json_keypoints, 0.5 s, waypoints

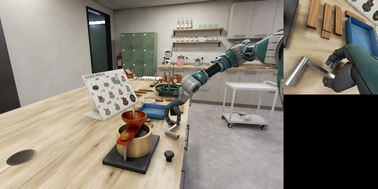R 401 -348 45, -16 7 -98, 90 -39 -18, 28, tips 14 26 125, 24 69 126, 7 67 125, -10 40 66, -21 39 60. Base. Camera 311 424 415, 32 -91 -27, -94 -33 -1
{"arm": {"points": [421.1, -357.0, 163.3, 379.9, -338.8, 49.5, 422.9, -357.2, 40.9], "thumb": [14.5, 25.7, 124.6], "index": [24.1, 69.3, 126.1], "middle": [6.6, 67.2, 125.1], "ring": [-9.9, 40.1, 66.1], "little": [-21.4, 38.7, 59.6]}, "base": [0.0, 0.0, 0.000]}

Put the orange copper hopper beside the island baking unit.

{"arm": {"points": [421.3, -356.6, 168.5, 378.1, -337.6, 55.2, 424.6, -357.5, 45.8], "thumb": [14.5, 21.7, 125.6], "index": [24.2, 74.1, 125.8], "middle": [6.6, 69.2, 125.1], "ring": [-9.9, 40.0, 65.8], "little": [-20.9, 38.8, 59.1]}}
